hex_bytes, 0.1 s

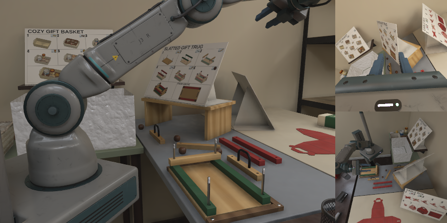R 319 -115 899, -39 30 87, 84 50 20, 35. Base. Camera 350, 0 20 98, 100 2 0

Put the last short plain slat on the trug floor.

8027FB80B800800800AF17E68007FB
